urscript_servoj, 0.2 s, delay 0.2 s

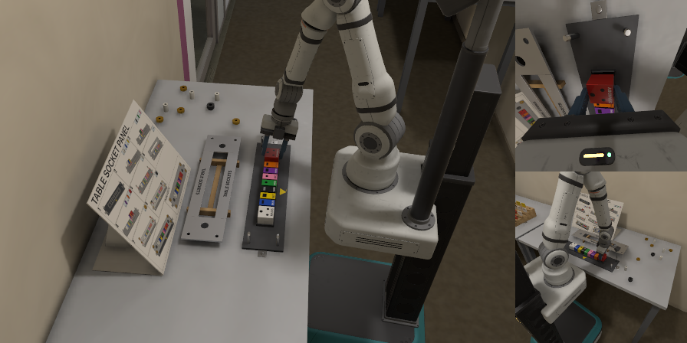R joints 23 18 146 50 18 12, 367 -72 58, 15 19 -97, -98 -10 -17, 45. Torso joints 480. Base. Camera 179 1176 1145, 14 -72 -68, -98 -20 1
servoj([0.3967, 0.3132, 2.5548, 0.8762, 0.3122, 0.2134])
rq_move(150)
set_torso([0.480])
set_base([0.000, 0.000, 0.0000])

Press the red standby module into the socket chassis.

servoj([0.3960, 0.3430, 2.5544, 0.9517, 0.2941, 0.1351])
rq_move(173)
set_base([0.000, 0.000, 0.0002])
